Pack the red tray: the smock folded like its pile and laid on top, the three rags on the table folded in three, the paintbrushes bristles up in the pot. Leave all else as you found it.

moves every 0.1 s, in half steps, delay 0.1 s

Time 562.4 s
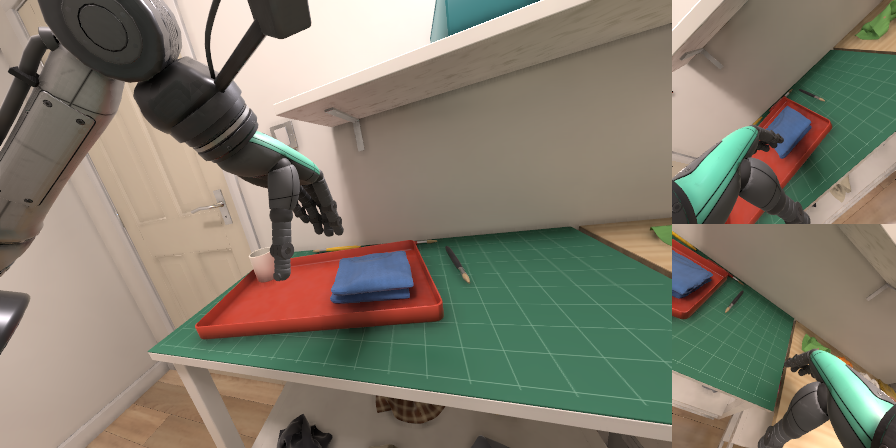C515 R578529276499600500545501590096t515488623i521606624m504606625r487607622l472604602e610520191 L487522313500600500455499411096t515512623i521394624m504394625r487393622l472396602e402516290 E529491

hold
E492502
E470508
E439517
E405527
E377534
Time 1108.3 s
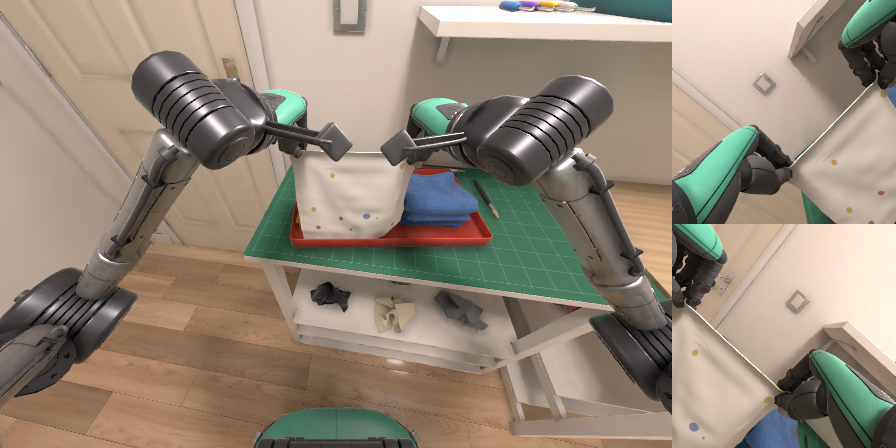C547 R532552338500588547488454588000t514541624i522550626m505548625r487547622l472549609e597573268 L483549338500588547477546414000t515455624i522448626m505451625r487453622l473451609e415573277 E500536

hold
hold
hold
hold
hold
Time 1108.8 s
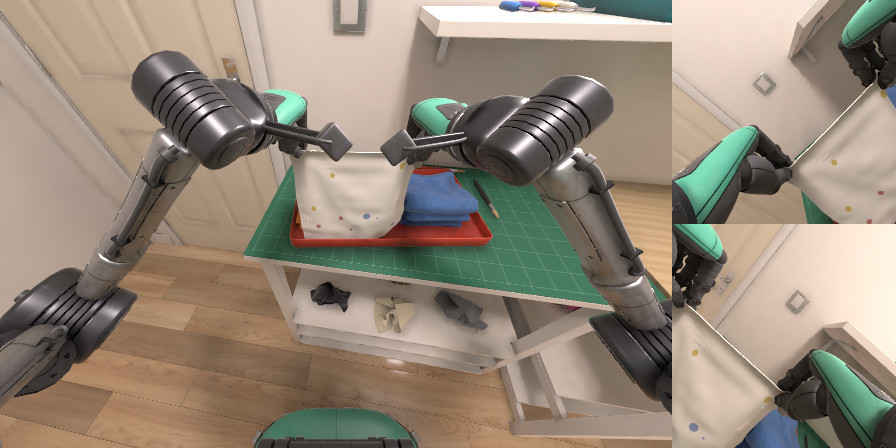C547 R532552338500588547488454588000t514541624i522550626m505548625r487547622l472549609e597573268 L483549338500588547477546414000t515455624i522448626m505451625r487453622l473451609e415573277 E500536

hold
hold
hold
R500494494 L500494496
R499490490 L499488490
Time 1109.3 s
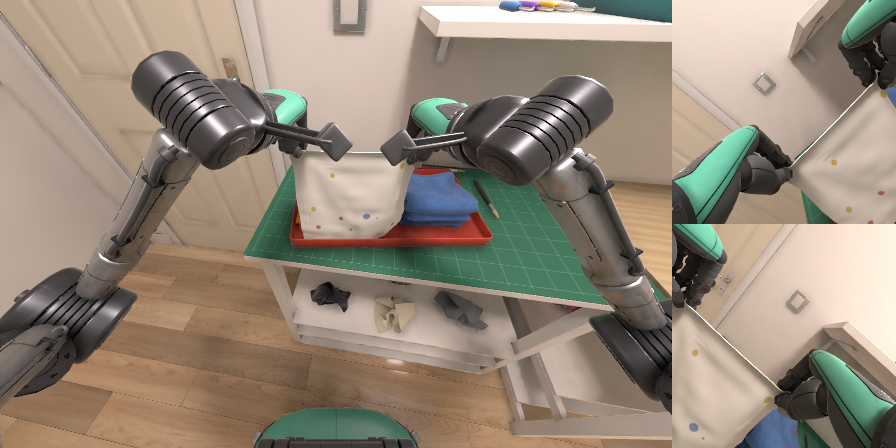C547 R532552338500588547488454588000t514541624i522550626m505548625r487547622l472549609e597573268 L483549338500588547477545414000t515455624i522448626m505451625r487453622l473451609e415573277 E500536

R499488488 L501488488
R499490488 L501490488
R501494488 L499496488
R501500490 L499500490
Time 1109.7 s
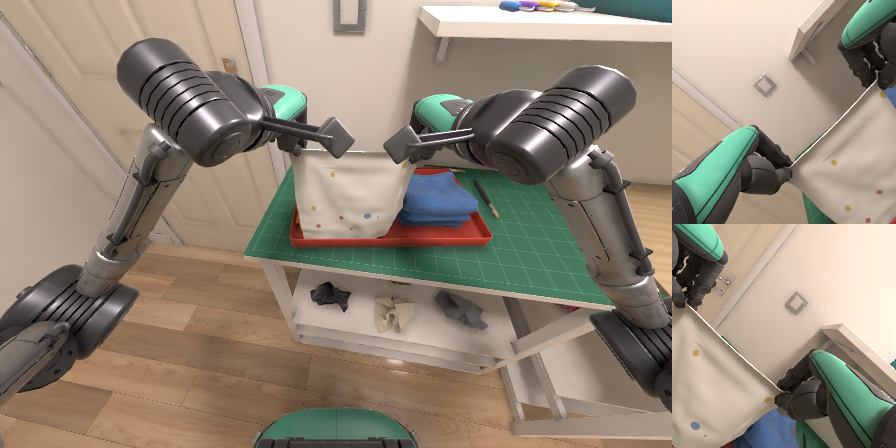C547 R532550335500588547488453588000t514541624i522550626m505548625r487547622l472549609e597573269 L483547335500588547477546414000t515455624i522448626m505451625r487453622l473451609e416572278 E500536

R502506494 L500506494
R500510498 L502508498
R500512504 L502510504
R500510508 L500510508
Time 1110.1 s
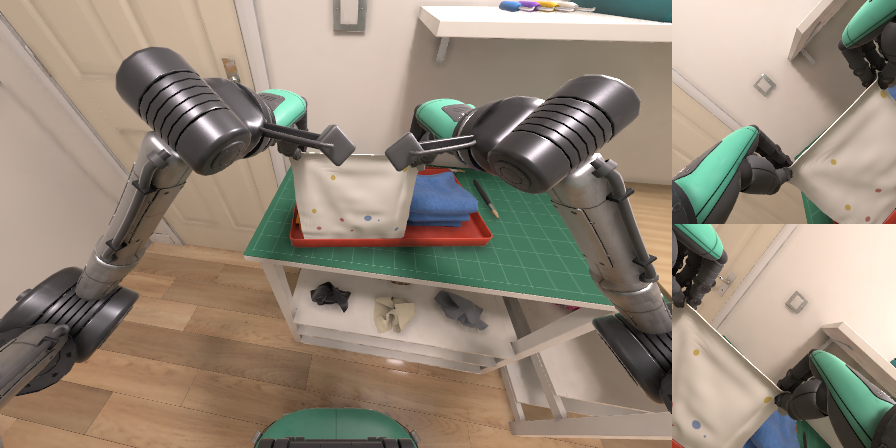C547 R532551335500588547488453588000t514541624i522550626m505548625r487547622l472549609e598574267 L483548335500588547477546414000t515455624i522448626m505451625r487453622l473451609e416573277 E500536

hold
R500502502 L500502502
hold
L500500500
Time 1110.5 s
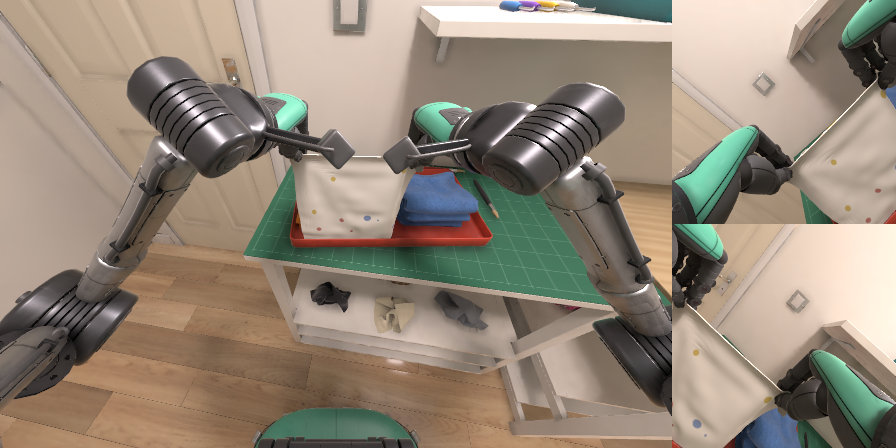C547 R532552336500588547488454588000t514541624i522550626m505548625r487547622l472549609e598574267 L483549336500588547477545414000t515455624i522448626m505451625r487453622l473451609e415573277 E500536

hold
hold
hold
hold
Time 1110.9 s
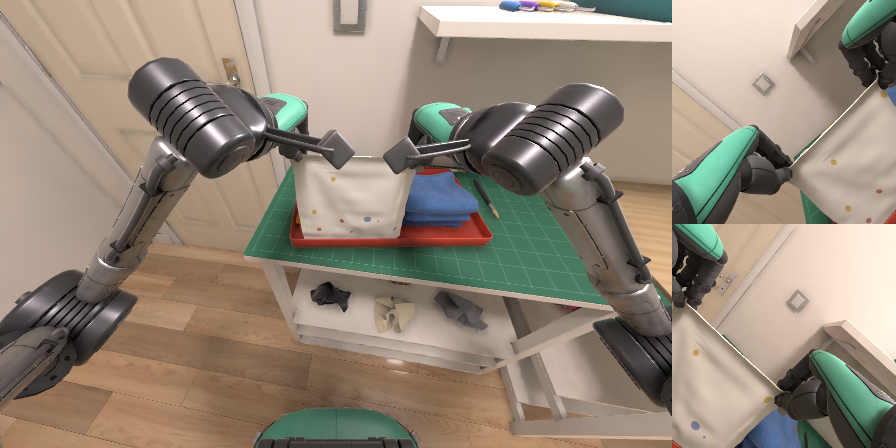C547 R532552336500588547488454588000t514541624i522550626m505548625r487547622l472549609e598574267 L483550336500588547477545414000t515455624i522448626m505451625r487453622l473451609e415573277 E500536

hold
hold
hold
hold
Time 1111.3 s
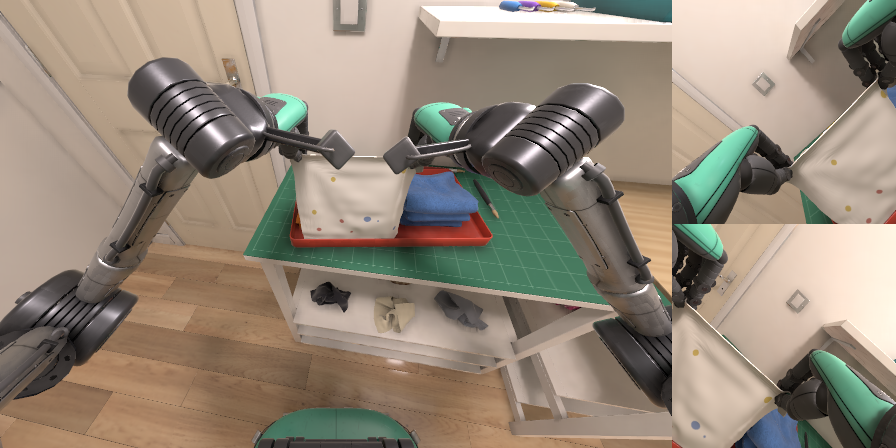C547 R532552336500588547488454588000t514541624i522550626m505548625r487547622l472549609e598574267 L483550336500588547477546414000t515455624i522448626m505451625r487453622l473451609e415573277 E500536

hold
hold
hold
hold
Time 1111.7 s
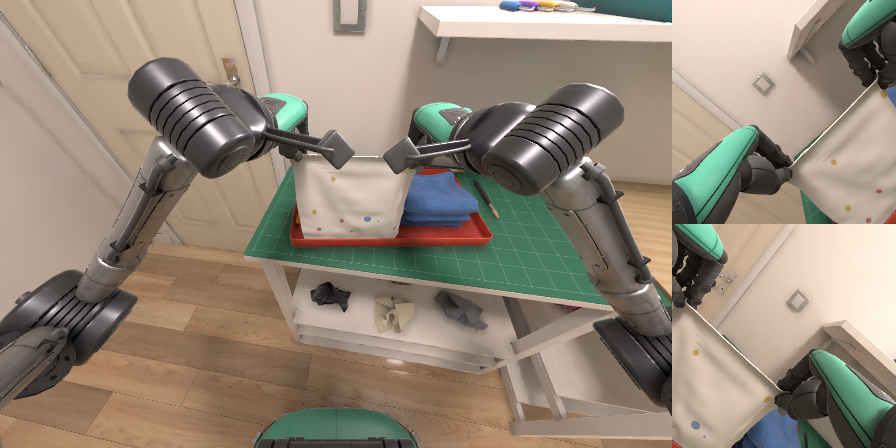C547 R532552336500588547488454588000t514541624i522550626m505548625r487547622l472549609e598574267 L483550336500588547477546414000t515455624i522448626m505451625r487453622l473451609e415573277 E500536

hold
hold
hold
hold
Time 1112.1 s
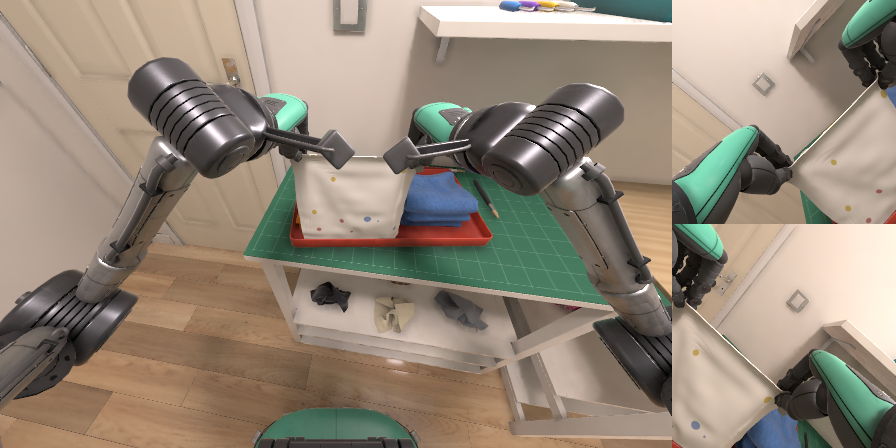C547 R532552336500588547488454588000t514541624i522550626m505548625r487547622l472549609e598574267 L483550336500588547477546414000t515455624i522448626m505451625r487453622l473451609e415573277 E500536

hold
R501500510 L501500510
R501500520 L501500520
R501500524 L499500524
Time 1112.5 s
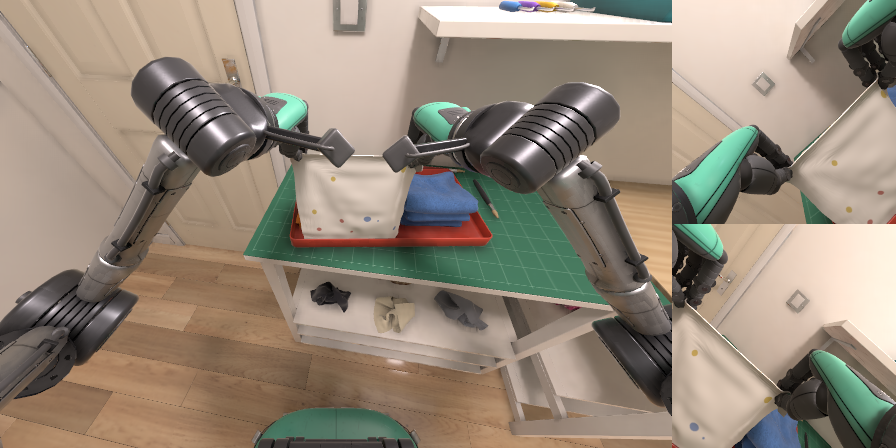C547 R532553338500588547488454588000t514541624i522550626m505548625r487547622l472549609e597574267 L483550338500588547477546414000t515455624i522448626m505451625r487453622l473451609e415573277 E500536

R499500524 L499500524
R497500522 L497500522
R493500520 L493502520
R489500519 L489502519
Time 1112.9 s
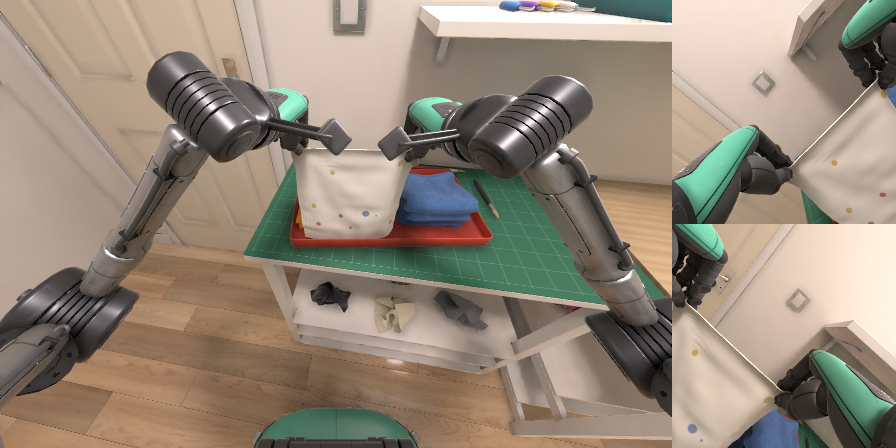C547 R531553343500588547488454588000t514541624i522550626m505548625r487547622l472549609e595574269 L482550343500588547477545414000t515455624i522448626m505451625r487453622l473451609e415573277 E500536

R487500517 L485500517
R485500517 L483500517
R485500517 L485500517
R485500519 L485500519
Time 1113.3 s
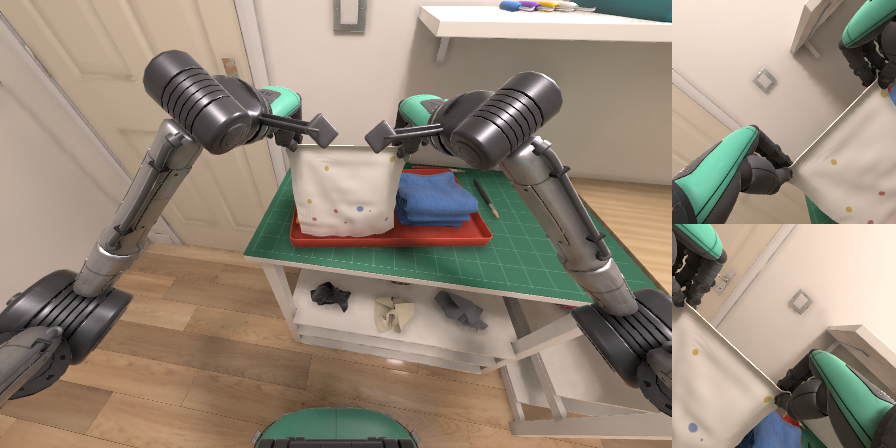C547 R528553346500588547488454588000t514541624i522550626m505548625r487547622l472549609e592573272 L479550346500588547477545414000t515455624i522448626m505451625r487453622l473451609e414573276 E500536

R487500521 L487498521e488494499
R491500520 L491498520e492492500
R493498520 L493498520
R497498522 L497500522
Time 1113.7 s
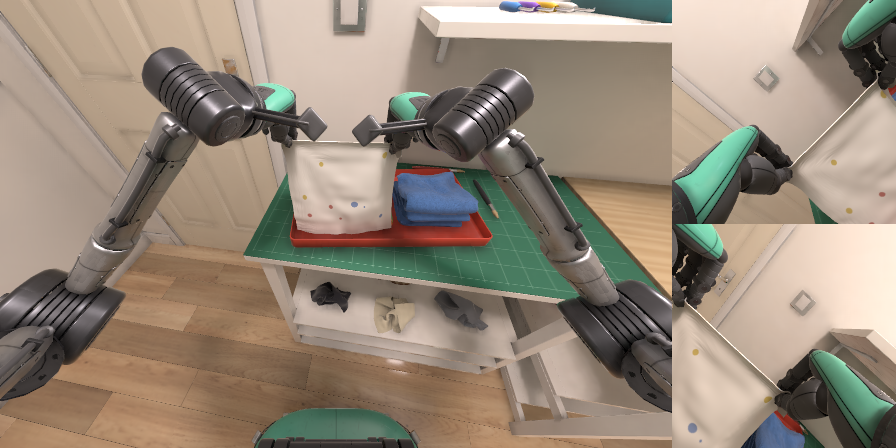C547 R526553350500588547488454588000t514541624i522550626m505548625r487547622l472549609e590573274 L477550350500588547477545414000t515455624i522448626m505451625r487453622l473451609e412572276 E500536

R499500524 L499500524
R501500524 L501500524
R501498524 L501498524
R501498524 L501498524
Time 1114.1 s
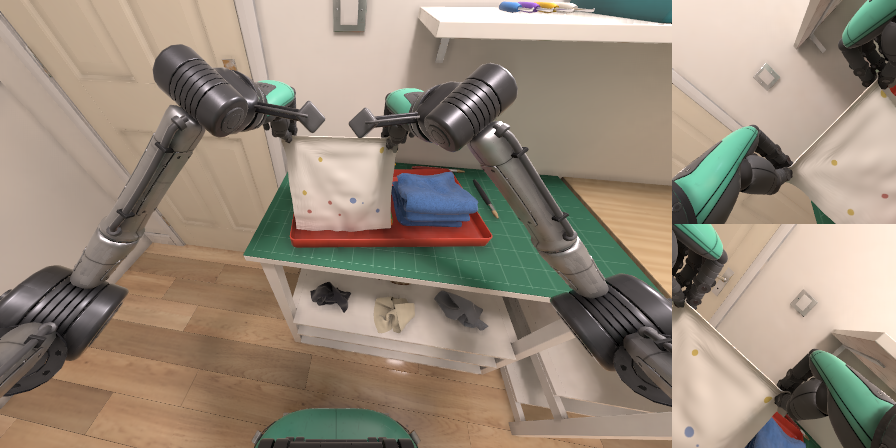C547 R525553356500589547488454588000t514541624i522550626m505548625r487547622l472549609e588572276 L476550356500588547477545414000t515455624i522448626m505451625r487453622l473451609e413571278 E500536

R501498522 L501498522
L501500512
R500500504 L500500504
hold
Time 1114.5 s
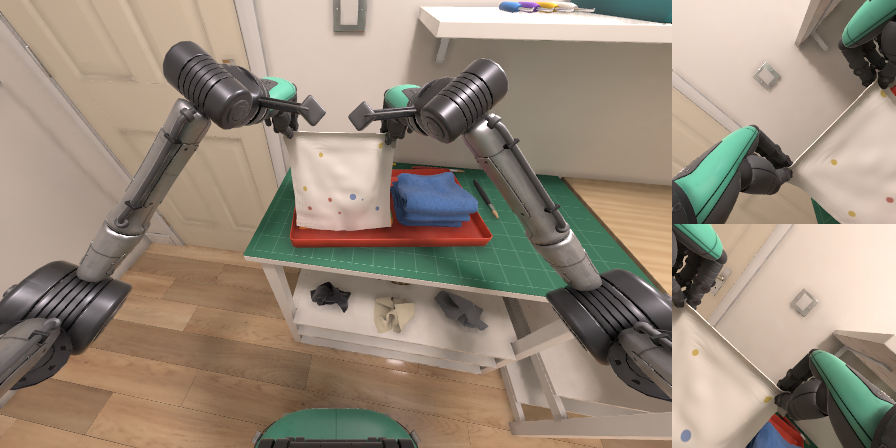C547 R525553359500588547488454588000t514541624i522550626m505548625r487547622l472549609e587572277 L476550359500588547477545414000t515455624i522448626m505451625r487453622l473451609e414570279 E500536

hold
hold
hold
hold
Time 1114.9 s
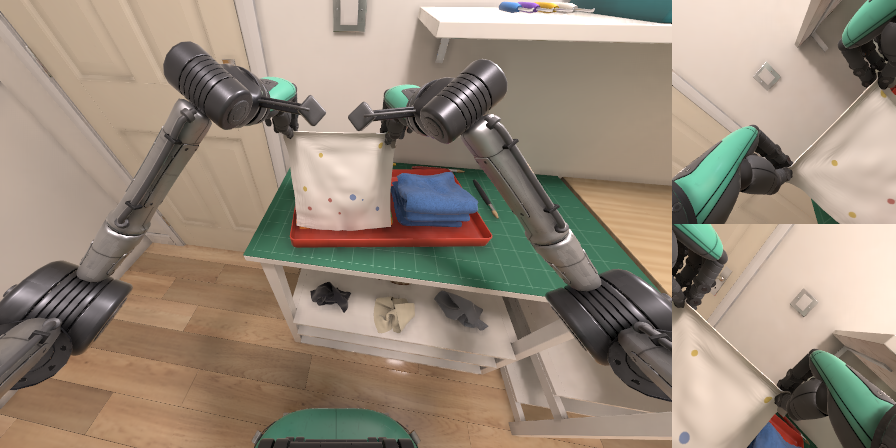C547 R525553359500588547488454588000t514541624i522550626m505548625r487547622l472549609e587572277 L476550359500588547477546414000t515455624i522448626m505451625r487453622l473451609e414570279 E500536

hold
hold
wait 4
R502502506 L500502506
R503506514502500500500 L501508514502500498500
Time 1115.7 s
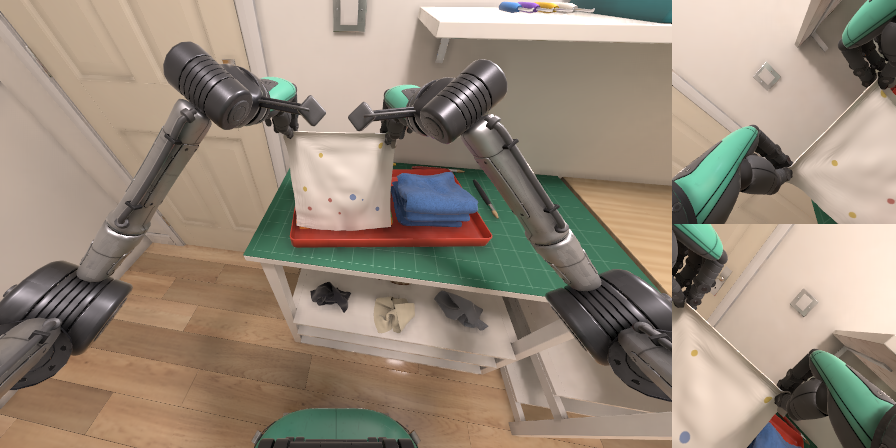C547 R525553359500588547488454588000t514541624i522550626m505548625r487547622l472549609e587572277 L476550359500588547477546414000t515455624i522448626m505451625r487453622l473451609e414570279 E500536

R501510516 L503510518
R501512516502500500500 L501512516502498500500
R503510516 L503510516
R503510516502500500500 L503510514502500500500
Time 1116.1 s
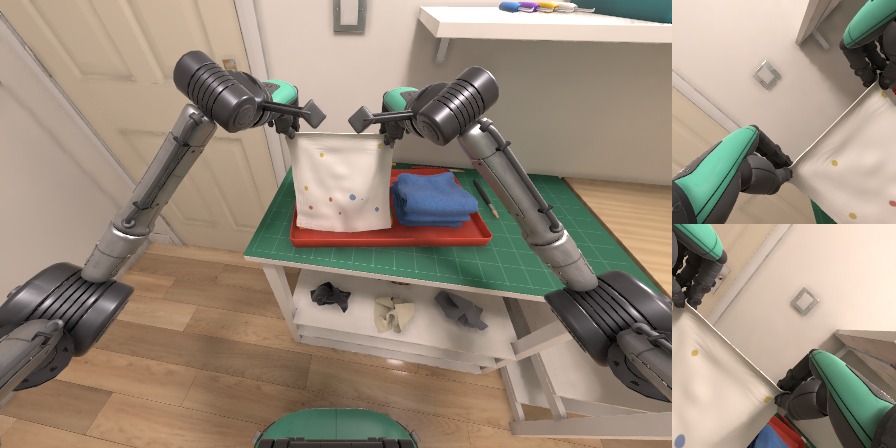C547 R526556363500588548488452587000t514541624i522550626m505548625r487547622l472549609e586572277 L477553363500588548478547414000t515455624i522448626m505451625r487453622l473451609e415571278 E500536

R501510516 L503510516
R501510516 L501510516
R501510516e502496502 L501510516
R503510516 L501510516
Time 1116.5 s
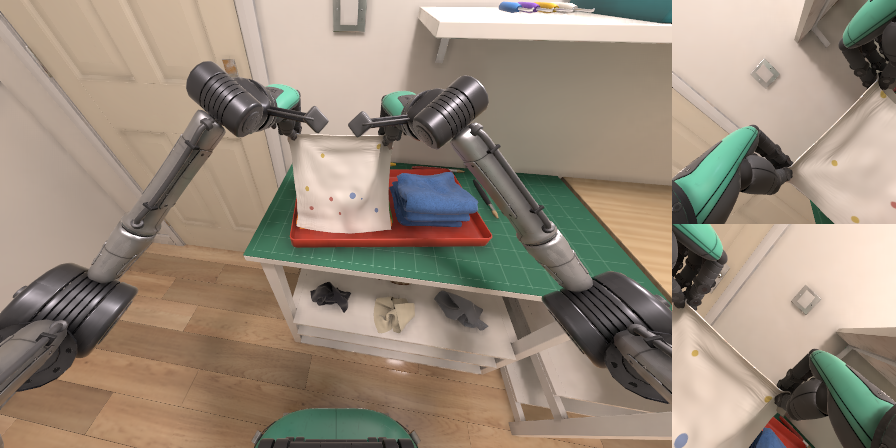C547 R526558366500588548488452587000t514541624i522550626m505548625r487547622l472549609e586573277 L477555366500587549478547415000t515455624i522448626m505451625r487453622l473451609e416572278 E500536

R503510514 L501510514
R503512514 L501510514
R501512516 L501512514
R501512516 L501512516
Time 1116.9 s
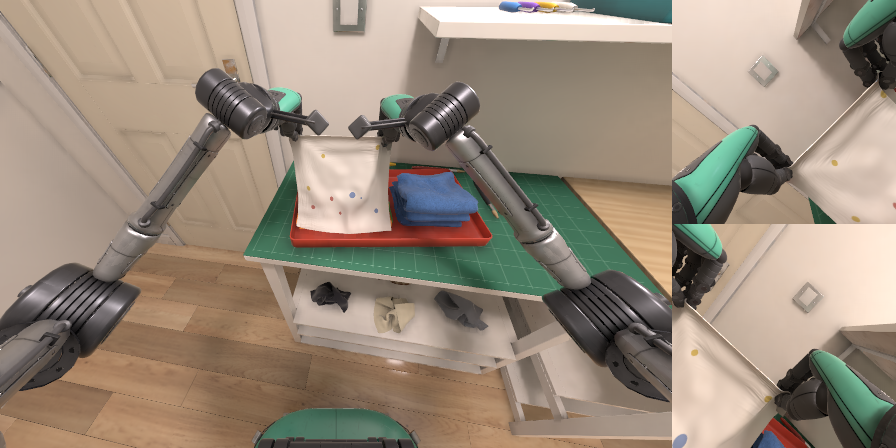C547 R526560369500587548488452587000t514541624i522550626m505548625r487547622l472549609e586572277 L477557369500587549478547415000t515455624i522448626m505451625r487453622l473451609e416572279 E500536

R501510514498500500500 L503512516498500500500
R503512514 L503512514
R503512514 L501512514
R501512514 L501512514
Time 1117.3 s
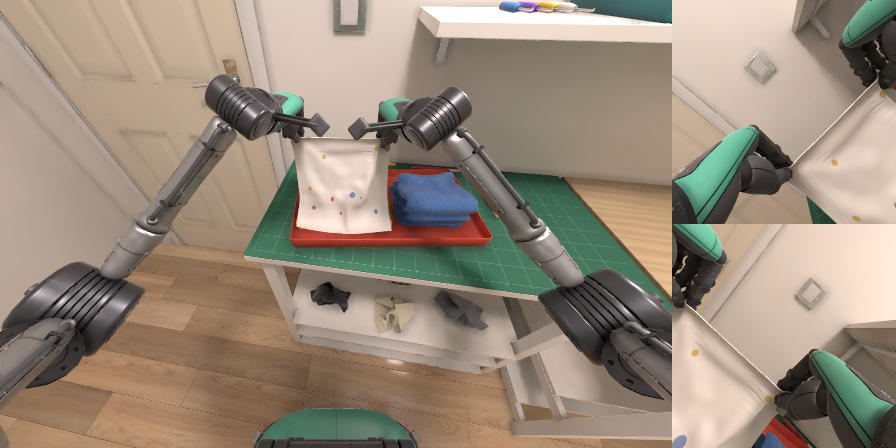C547 R526563372500588547488453587000t514541624i522550626m505548625r487547622l472549609e585573277 L477560372500588548478546414000t515455624i522448626m505451625r487453622l473451609e418572279 E500536

R500506508498500500500
hold
hold
L498500500498500500500
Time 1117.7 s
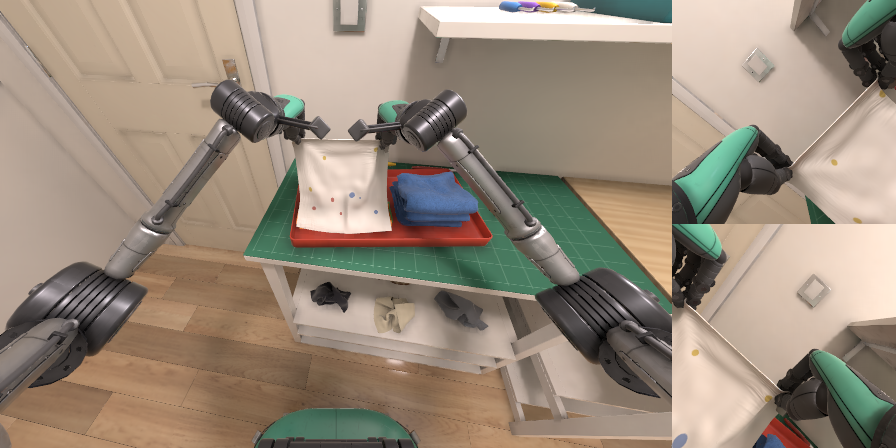C547 R526564374500588547488454588000t514541624i522550626m505548625r487547622l472549609e584573278 L477562374500588548478546414000t515455624i522448626m505451625r487453622l473451609e418572279 E500536

R500500500 L498500500
hold
hold
hold
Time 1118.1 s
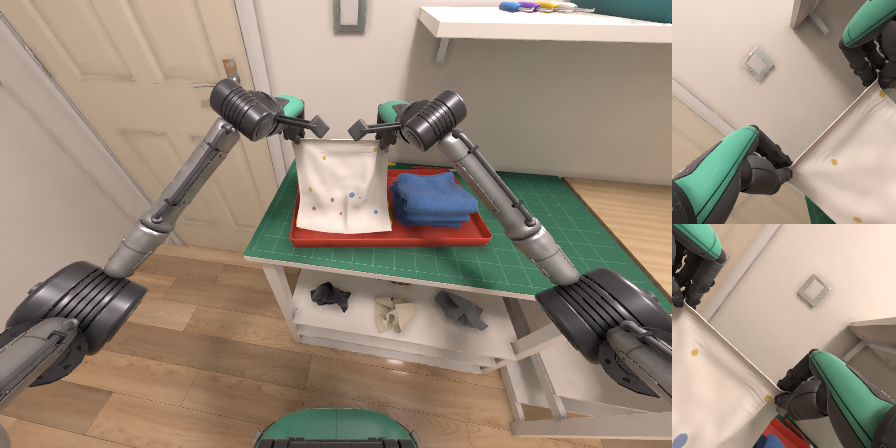C547 R526565374500588547488454588000t514541624i522550626m505548625r487547622l472549609e584573278 L477562374500588547477546414000t515455624i522448626m505451625r487453622l473451609e418572279 E500536

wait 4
R500498506 L502498504
R501498512 L502498508
R501498514 L503498510
R501498514 L501500510
R503498514 L501500512
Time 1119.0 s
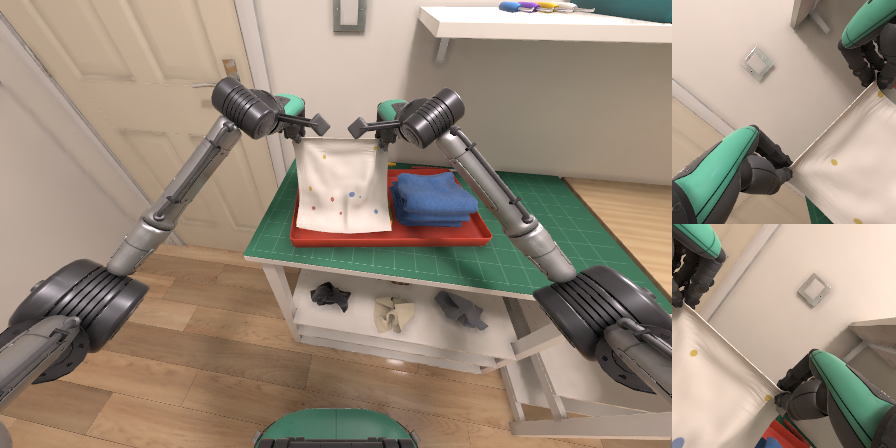C547 R526565376500588547488454588000t514541624i522550626m505548625r487547622l472549609e583572279 L477562376500588547478546414000t515455624i522448626m505451625r487453622l473451609e419571280 E500536

R503500514 L503498512
R503500516 L503498510
R501498514 L500498508
R500498508 L500498506
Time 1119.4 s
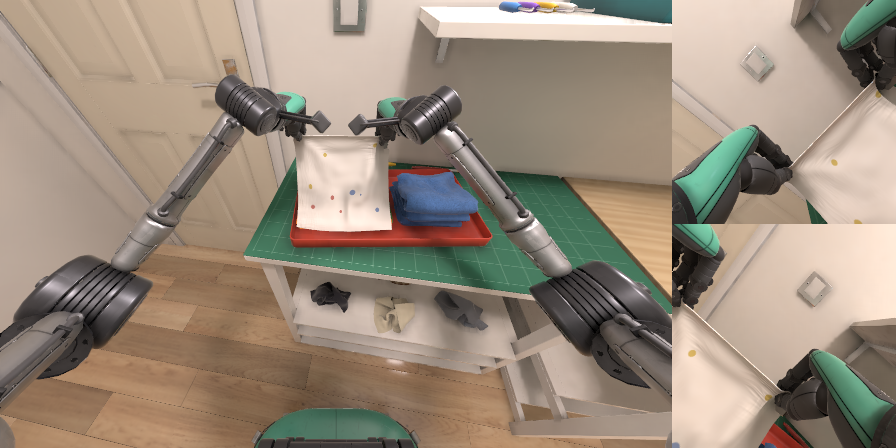C547 R526565380500588547488454588000t514541624i522550626m505548625r487547622l472549609e582571280 L477562378500588547477546414000t515455624i522448626m505451625r487453622l473451609e420571281 E500536

hold
hold
L500500498
hold
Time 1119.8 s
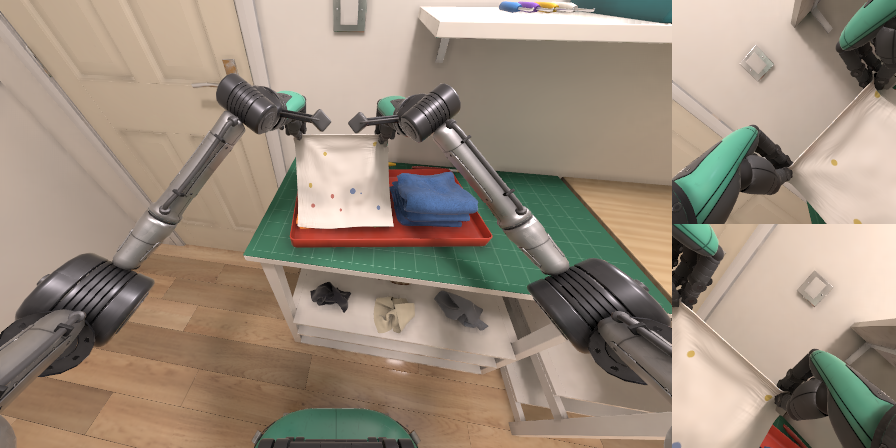C547 R526564381500588547488454588000t514541624i522550626m505548625r487547622l472549609e582571280 L477561379500588547477546414000t515455624i522448626m505451625r487453622l473451609e420570281 E500536

hold
hold
hold
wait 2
R498500498 L500500504
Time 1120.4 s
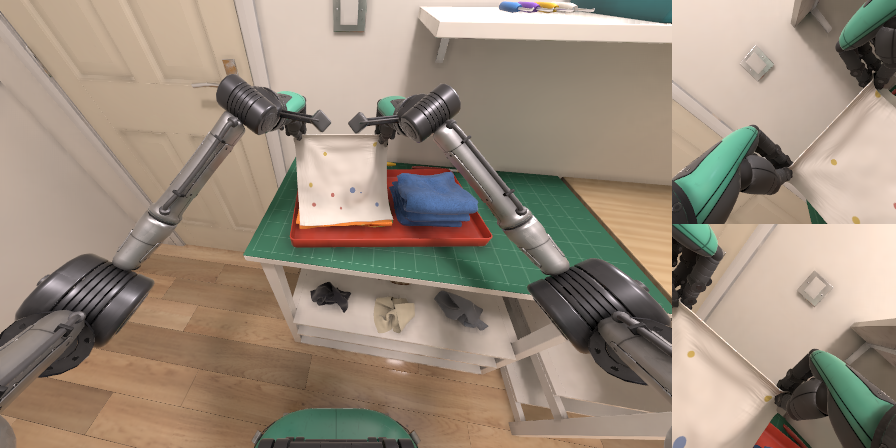C547 R526564381500588547488454588000t514541624i522550626m505548625r487547622l472549609e582571280 L477561379500588547477546414000t515455624i522448626m505451625r487453622l473451609e420570281 E500536

R498500496 L498500508
R498502494 L499498510
R498502494 L499498510
R498500494 L501498510
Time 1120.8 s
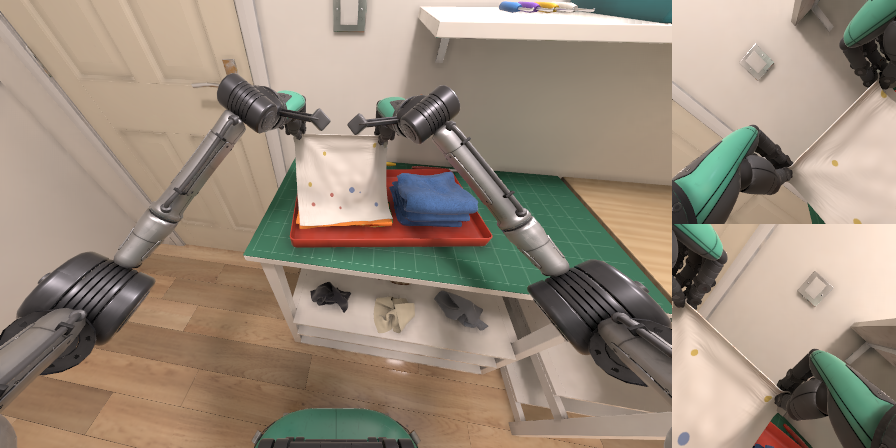C547 R526565380500588547488454588000t514541624i522550626m505548625r487547622l472549609e582571280 L477562381500588547477546414000t515455624i522448626m505451625r487453622l473451609e421570282 E500536

R498500494 L501498510
R498502494 L499498510
R498502494 L499498510
R498500496
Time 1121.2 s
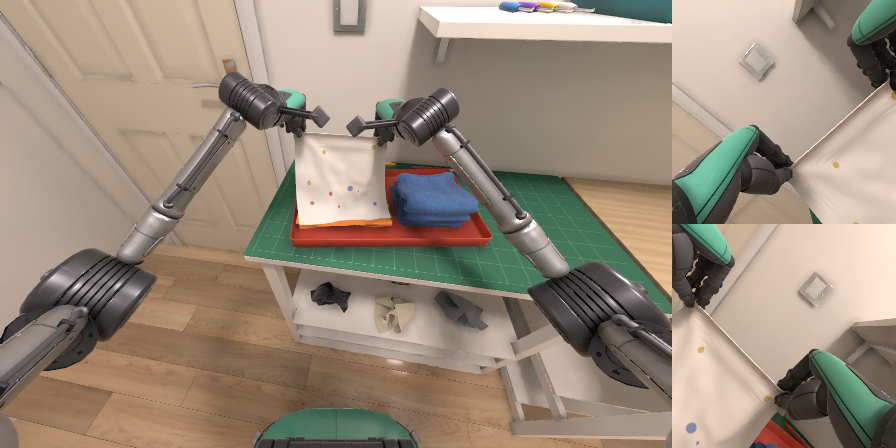C547 R526565379500588547488454588000t514541624i522550626m505548625r487547622l472549609e582572279 L477561383500588547477546414000t515455624i522448626m505451625r487453622l473451609e422569283 E500536

hold
hold
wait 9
R498504502 L496504492
R496510504 L493510486
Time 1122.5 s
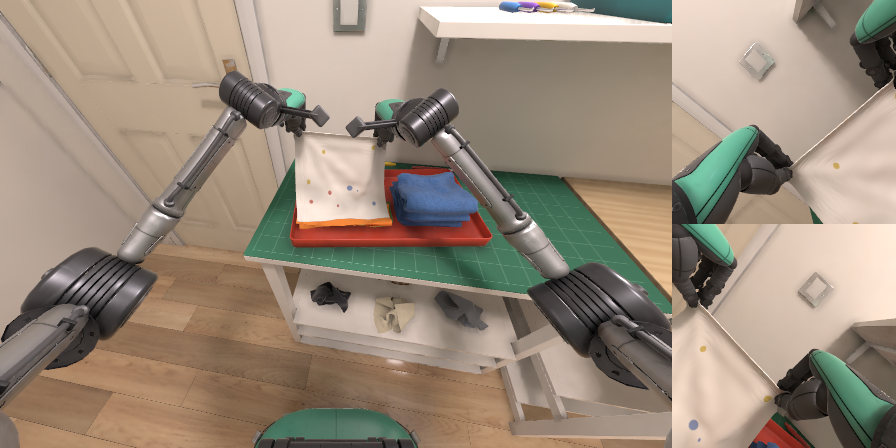C547 R525565378500588547488454588000t514541624i522550626m505548625r487547622l472549609e582572280 L477561383500588547477546414000t515455624i522448626m505451625r487453622l473451609e422569282 E500536

R496512504 L493514484
R498510502 L495512484
R500508498 L495510482e484506491
R498506494 L497508478
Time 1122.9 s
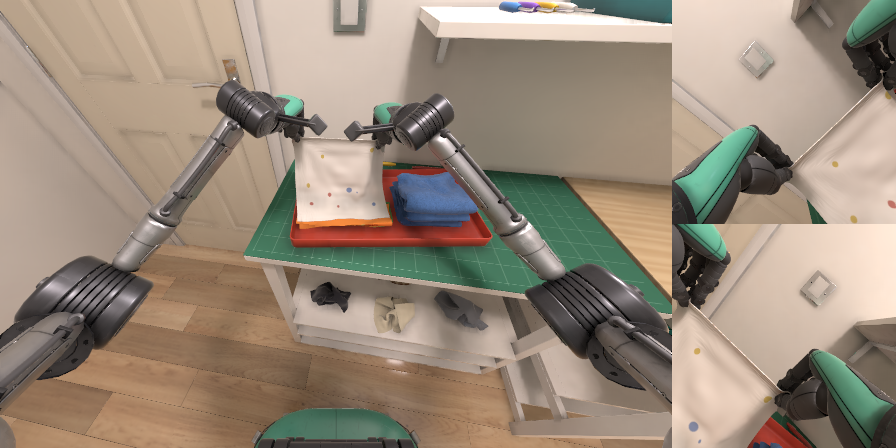C547 R525567379500588547488454588000t514541624i522550626m505548625r487547622l472549609e581573279 L476564380500588547477546414000t515455624i522448626m505451625r487453622l473451609e420571281 E500536

R497504490 L497508478
R499504488 L497506478
R499504486 L499504478
R499504484 L499504478
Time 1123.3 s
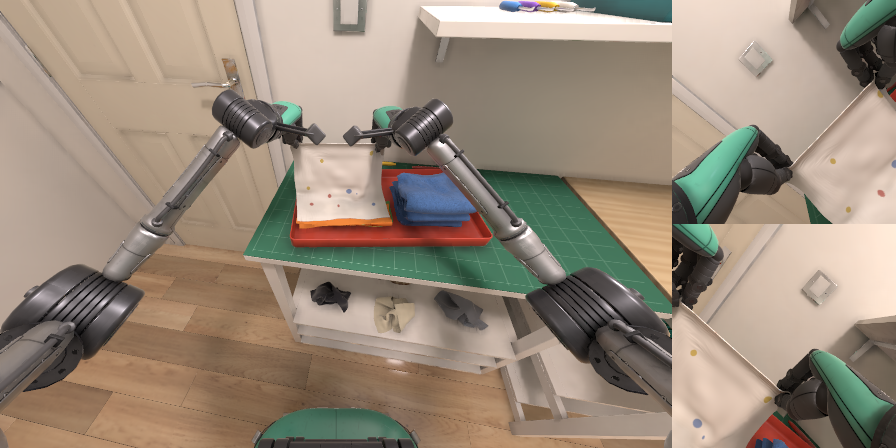C547 R524569377500588547488453588000t514541624i522550626m505548625r487547622l472549609e582574278 L475566375500588547477546414000t515455624i522448626m505451625r487453622l473451609e417573278 E500536

R499504484 L499506478
R499506484 L499506480
R499508482 L499508480
R499508480498500500500 L499508480498500500500
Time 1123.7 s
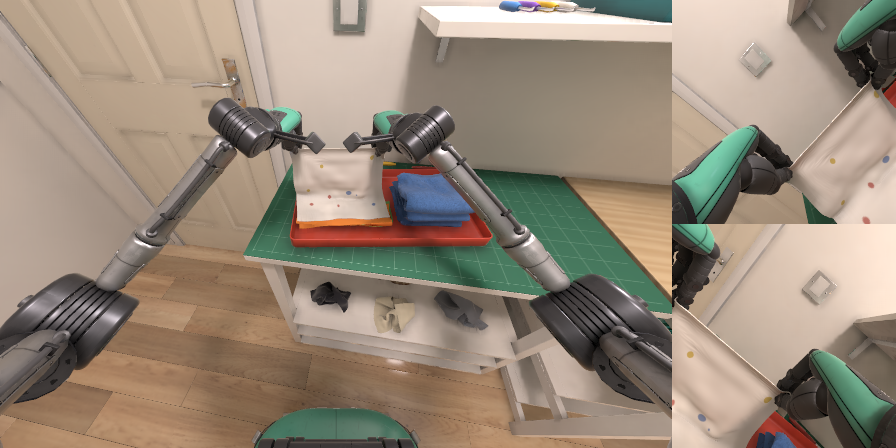C547 R524570374500588547488453588000t514541624i522550626m505548625r487547622l472549609e583576276 L475567371500588547477546414000t515455624i522448626m505451625r487453622l473451609e415575275 E500536

R499508480 L499508480
R499508480e512502491 L499508480
R499510482498500500500 L499510480498500500500
R499510482 L499510480
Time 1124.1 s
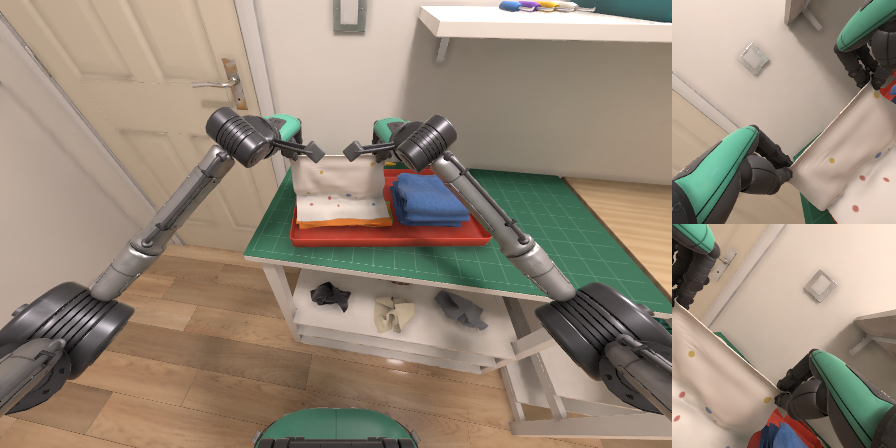C547 R524572370500589546488454588000t514541624i522550626m505548625r487547622l472549609e585576274 L475569367500589546477545414000t515455624i522448626m505451625r487453622l473451609e414576273 E500536

R499512482 L499510480
R499512480498500500500 L499512480498498500500
R499512482 L499512482
R501512484 L501514484498500500500
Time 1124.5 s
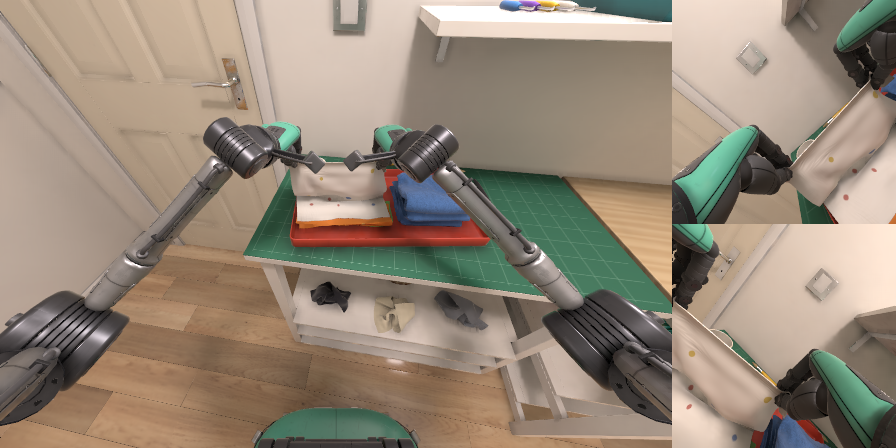C547 R524574366500589545488455589000t514541624i522550626m505548625r487547622l472549609e587578272 L475571363500589545478544413000t515455624i522448626m505451625r487453622l473451609e412578271 E500536

R501514484498500498500 L501514484
R499516482 L501514484
R499514482498500500500 L499514482498500500500
R499514484 L499514484
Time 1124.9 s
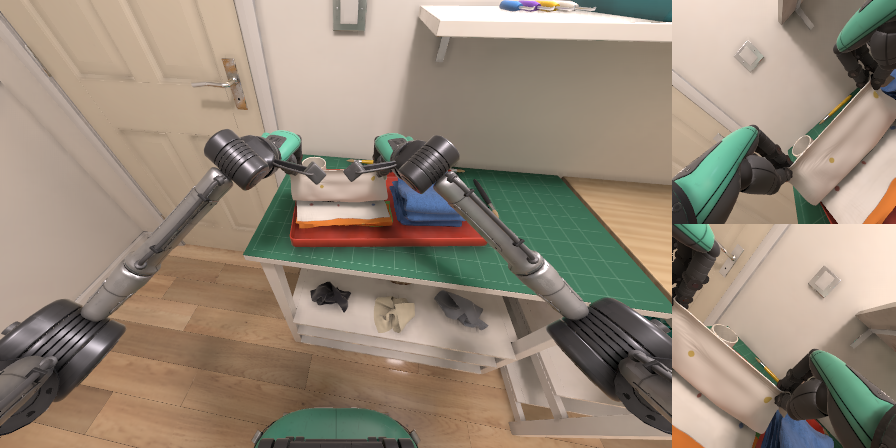C547 R525577363500590544488456589000t514542624i522550626m505548625r487547622l472549609e588579270 L476574359500589545478544413000t515455624i522448626m505451625r487453622l473451609e411580269 E500536

L499508490
R500502496
hold
L500498500
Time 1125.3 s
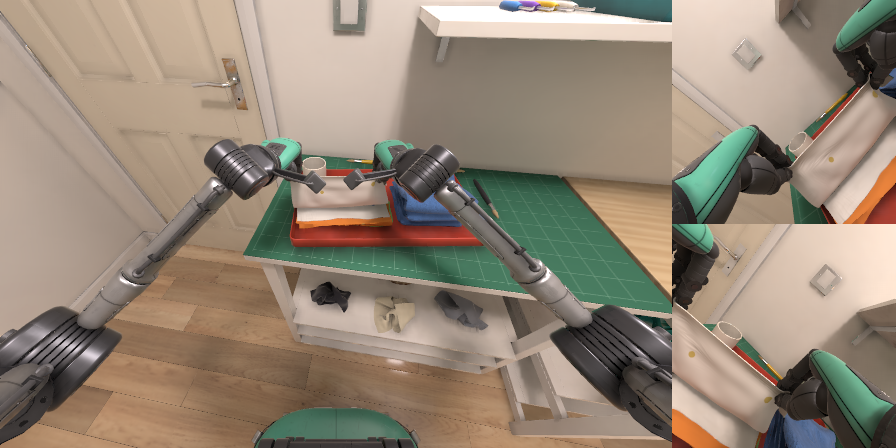C547 R525579361500590544488456589000t514542624i522550626m505548625r487547622l472549609e589580268 L476576357500590544478543412000t515455623i522448626m505451625r487453622l473451609e410581267 E500536

hold
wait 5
R504502494 L502504494
R505506488498500500500 L505508486
R505510484 L505508482498500500500
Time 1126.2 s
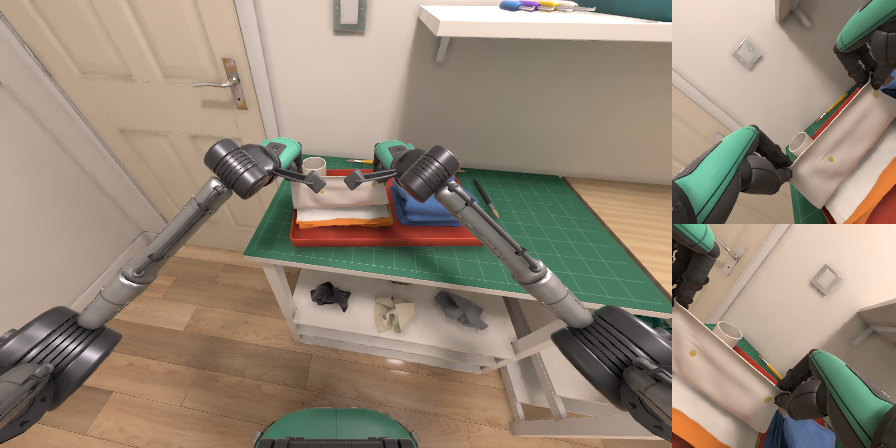C547 R525579360500590544488457589000t514542624i522550626m505548625r487547622l472549609e589580268 L476576357500590544478543412000t515455623i522448626m505451625r487453622l473451609e410581267 E500536

R505508482 L505508484
R505508484498500500500 L505510486498500500500
R505510486 L505510484498500500500
R503512486496500500500 L503510486496500500500
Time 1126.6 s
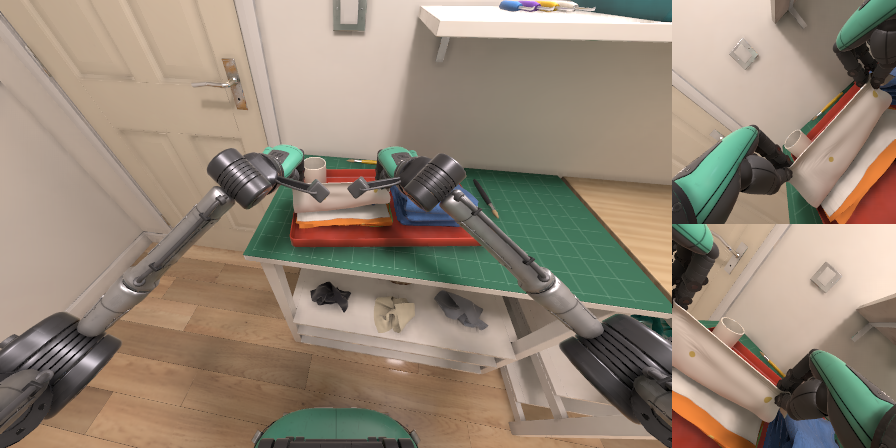C547 R526581357500590543488458590000t514542624i522550626m505548625r487547622l472549609e591581265 L477578354500590543478542412000t515455623i522448626m505451625r487453622l473451609e410582265 E500536

R503512486496500500500 L503510486496500500500e496498498
R503512486494500500500 L503512488494500500500
R503512488494500500500 L501514488494500500500
R501514490494500500500 L501514488494500500500
